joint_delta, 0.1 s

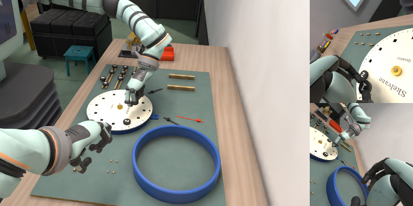R joints 68 98 -70 104 -39 46 95, 490 -310 172, 15 27 -95, 45 84 31, 17, tips 14 18 90, 14 60 92, 5 37 62. L joints 81 33 -70 74 134 -77 -42, 502 -14 69, -1 -1 -100, 37 93 -1, 10, tips 15 -23 91, 15 -53 92, 5 -38 53. Torso joints 215. Base. Camera 622 -597 520, -8 79 -60, 99 12 3

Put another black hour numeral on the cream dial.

R501500500502500499502499t499500500i500501500 L501439504415492499469490t501490495i502510495m500500501 B500500500
